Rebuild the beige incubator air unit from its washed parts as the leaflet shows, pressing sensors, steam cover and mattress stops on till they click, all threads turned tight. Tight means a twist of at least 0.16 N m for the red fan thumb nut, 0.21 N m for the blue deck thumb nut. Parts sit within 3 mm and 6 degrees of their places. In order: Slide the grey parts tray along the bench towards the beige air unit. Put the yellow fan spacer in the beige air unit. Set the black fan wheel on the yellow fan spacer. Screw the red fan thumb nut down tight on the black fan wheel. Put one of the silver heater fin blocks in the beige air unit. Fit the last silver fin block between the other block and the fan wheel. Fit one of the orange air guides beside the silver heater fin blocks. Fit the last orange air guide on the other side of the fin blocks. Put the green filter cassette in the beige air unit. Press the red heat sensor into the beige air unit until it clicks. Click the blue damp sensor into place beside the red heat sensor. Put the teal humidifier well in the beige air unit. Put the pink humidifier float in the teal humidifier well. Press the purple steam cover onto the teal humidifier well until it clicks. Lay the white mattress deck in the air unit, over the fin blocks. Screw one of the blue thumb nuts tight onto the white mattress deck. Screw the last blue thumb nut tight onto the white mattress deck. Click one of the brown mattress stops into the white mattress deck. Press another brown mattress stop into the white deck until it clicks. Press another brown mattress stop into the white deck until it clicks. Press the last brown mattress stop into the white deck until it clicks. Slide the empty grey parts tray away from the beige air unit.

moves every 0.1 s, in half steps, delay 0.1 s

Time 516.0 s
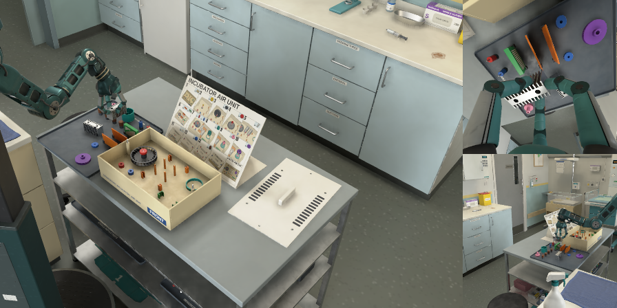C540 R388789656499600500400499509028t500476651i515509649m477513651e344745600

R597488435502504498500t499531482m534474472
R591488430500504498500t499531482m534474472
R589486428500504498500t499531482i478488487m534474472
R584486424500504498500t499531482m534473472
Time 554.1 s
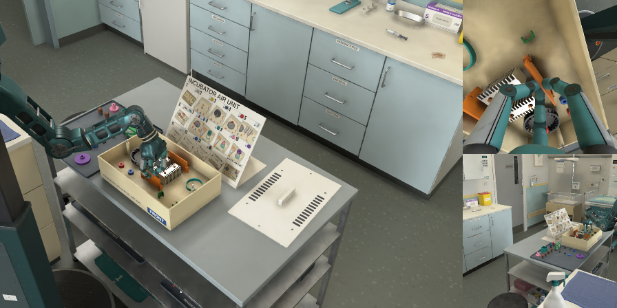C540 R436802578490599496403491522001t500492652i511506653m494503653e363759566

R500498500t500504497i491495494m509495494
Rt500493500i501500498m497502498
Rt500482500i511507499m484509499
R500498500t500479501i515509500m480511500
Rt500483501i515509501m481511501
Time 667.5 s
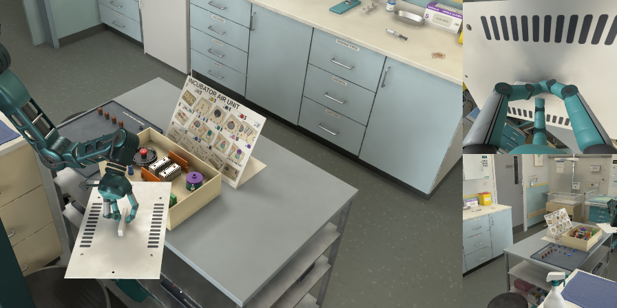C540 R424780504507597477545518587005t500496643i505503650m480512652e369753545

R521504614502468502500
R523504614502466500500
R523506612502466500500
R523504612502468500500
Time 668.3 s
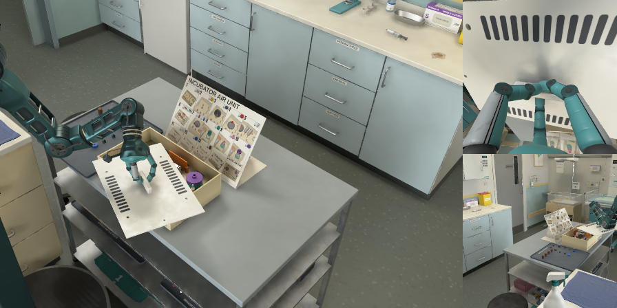C540 R433783550515597483500517599005t500496643i504503650m480512652e366755562

R519504613502470502500
R517504613502470502500
R512502607502470500500
R509502598502474500500
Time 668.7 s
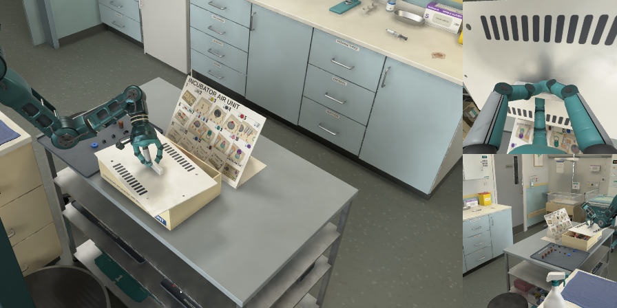C540 R438784574516598487479516596005t500496643i504503650m480512652e367753571

R506512570502482500500
R502518540502490500500
R500514514
R500504504
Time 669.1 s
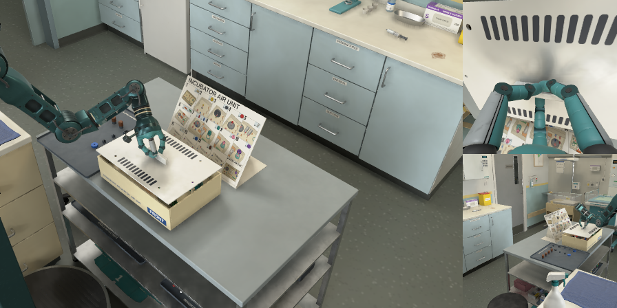C540 R439787587518598490468516593005t500496643i504503650m480512652e368751577

hold
hold
hold
hold
R498496498
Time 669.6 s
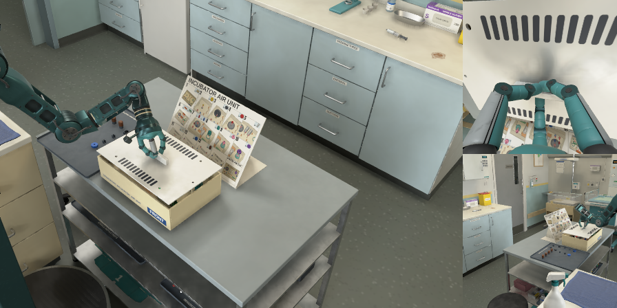C540 R439788587518598490468515593005t500496643i504503650m480512652e368751577

hold
hold
hold
R498500500502498500500
R500506500
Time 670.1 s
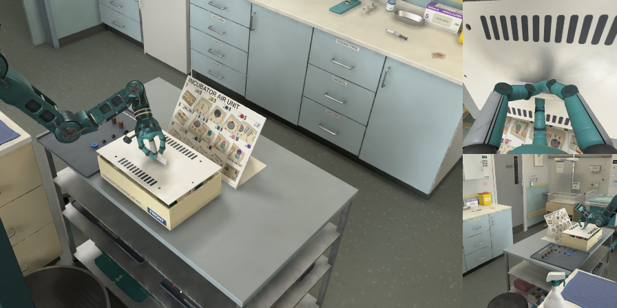C540 R439788587518598490468515593005t500496643i504503650m480512652e368751577

R500512498
R500516498
R498522498
R498524500
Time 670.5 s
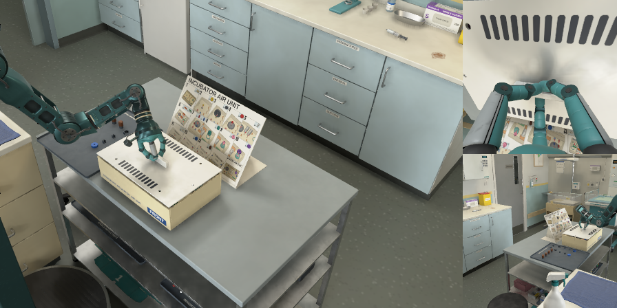C540 R439791586517598491467514593005t500496643i504503650m480512652e367751576

R498514500
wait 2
R500502500t500521483i460477447m549472449
Rt500512491i469482466m541476465
Rt500491504i496498493m517490490
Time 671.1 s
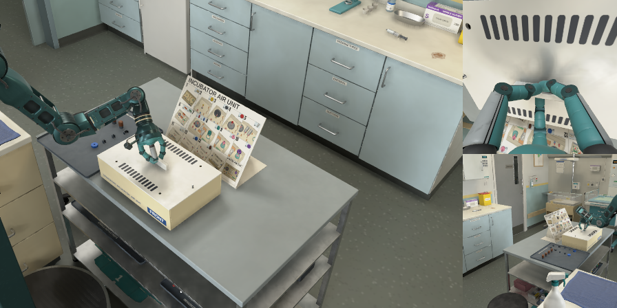C540 R439794586518598491467514593005t500496643i504503650m480512652e367752576

Rt500475509i519511502m496502500
Rt500474509i523513503m493504500
R498500500t500477507i524514504m492505501
Rt500492502i513507502
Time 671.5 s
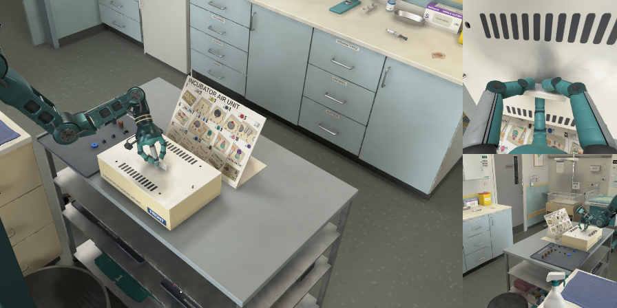C540 R439794587518598491467514593029t500476651i516509651m478513652e367752576

R498496500t500499500i504503500m498501500
R500484500
R500466500
R500446502i499500500m501499500
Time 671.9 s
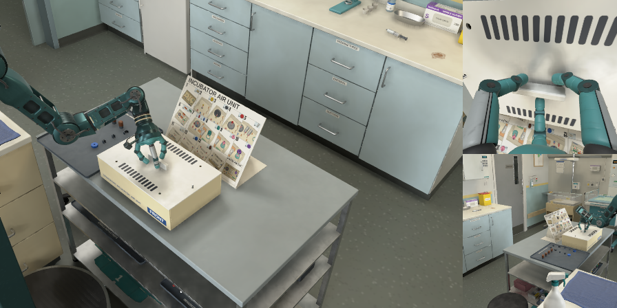C540 R439793586518598491467514593047t500469653i528516652m472516653e367752576

R497440506500498500500
R480456534500486502500
R457482563498472504500
R443504583499464506500
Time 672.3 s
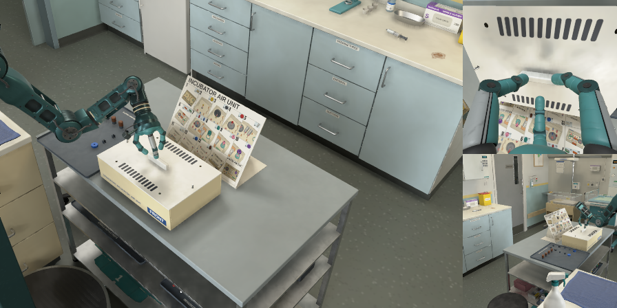C540 R437782589518598492464514592046t500469652i527516652m473515653e368751578

R439516585499464506500
R437520583499462508500
R434522580499462508500
R432520574501462508500
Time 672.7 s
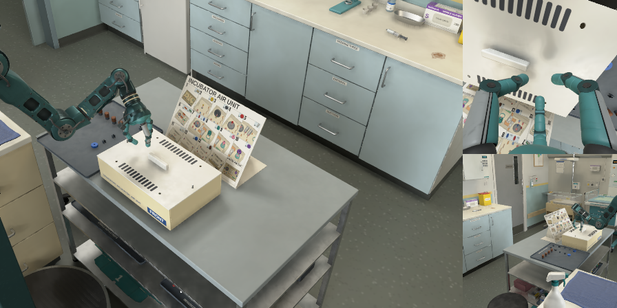C540 R425785606515599495441513579045t500469652i527516652m473515653e360753582

R427522570501462506500
R425522567501462506500
R422520563499462506500
R420520557499462508500
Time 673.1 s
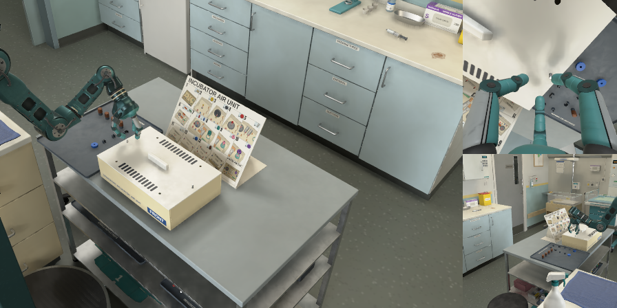C540 R411789621512599498421511561045t500469652i527516652m473515653e352755583

R417520553499462508500
R417522547501462508500
R416522544501462508500
R414522538499462508500
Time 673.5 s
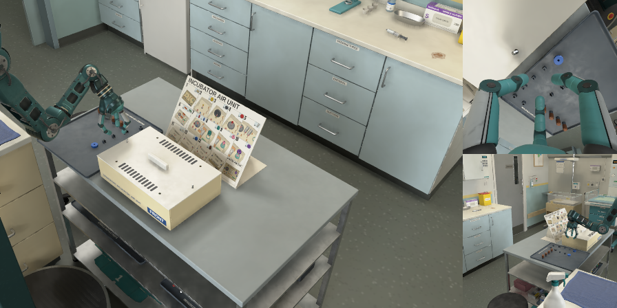C540 R394793632507600499407507537045t500469652i527516652m473515653e345757583

R411522536499462506500
R413536532501464506500
R422552525501466506500
R445570516499476506500
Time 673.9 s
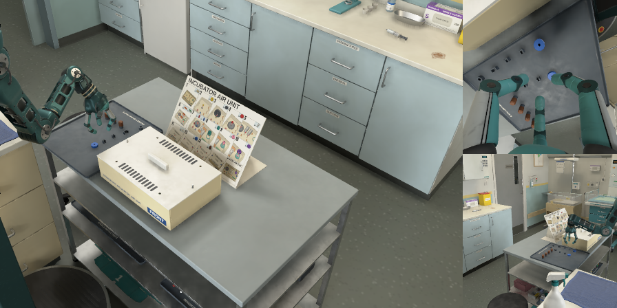C540 R376799640503600500401503511045t500469652i527516652m473515653e338758581

R469580510500486504500
R486572504
R496552500
R502526500
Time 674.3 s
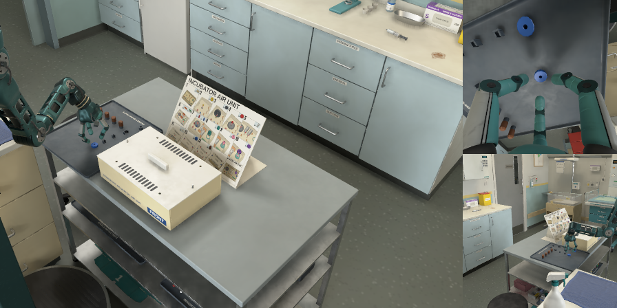C540 R367814642500600500400500499045t500469652i527516652m473515653e335760578

R502510500
R500500500500500500500
hold
hold
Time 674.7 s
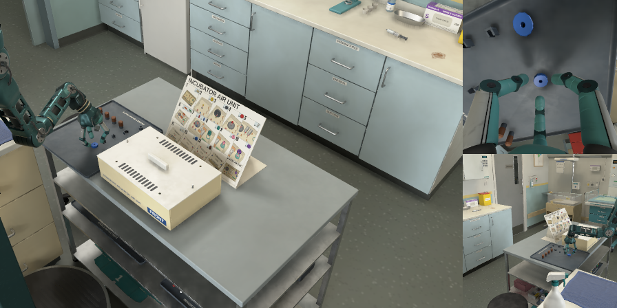C540 R368817642500600500400500499045t500469652i527516652m473515653e335760578

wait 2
R500518498t500505500i496498500m504497500
R500534496
R500532496t500505500i496498500m504497500
R500518500t500505500i496498500m505497500
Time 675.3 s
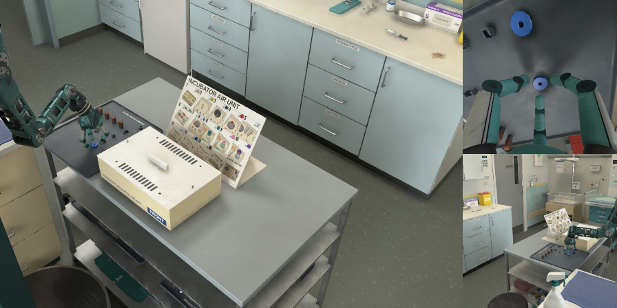C540 R367820642500600500400500499039t500473652i525514652m476514653e335760578

Rt500505500i496498500
R500502500t500505500i496498500m505497500
Rt500505500i496498500m505497500
Rt500505500i496498500m505497500
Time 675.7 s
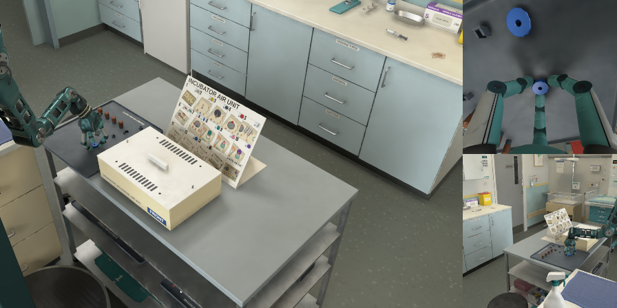C540 R367823642500600500400500499029t500478652i521512652m481511653e335760578

Rt500501500i496498500m501500500
R502498500t500507497i491495496m510494495
R506484497500498500500t500515492i481489489m520489488
R515466494500496500500t500522488i474485483m527484482
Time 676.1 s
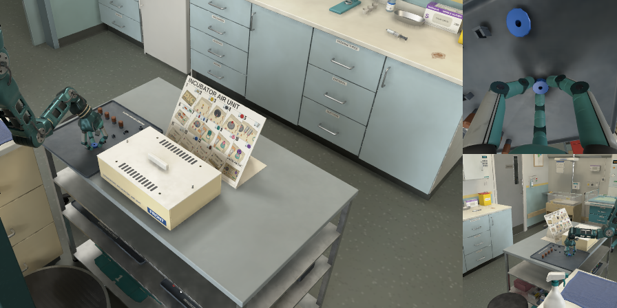C540 R368822642500600500400500499023t500481653i518511653m483510653e335760577

R539450486500490500500
R562442477500486500500t500520489
R575438470500482500500
R579436465500480500500
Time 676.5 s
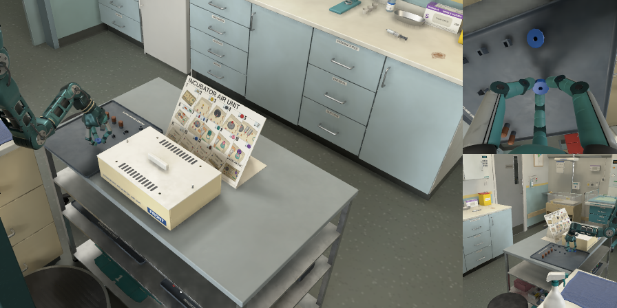C540 R377812638500600500400500491021t500482652i517510652m484509652e338760574

R580434461500480500500
R578434457500480500500
R575436453500480498500
R573436450498480498500
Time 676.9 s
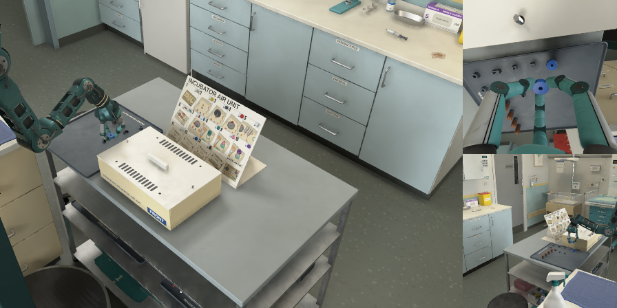C540 R391800632499600501402500479021t500482652i517510652m484509652e341760573

R567440450498480500500
R559448455500482500500
R542472465500488500500
R528494477500492498500
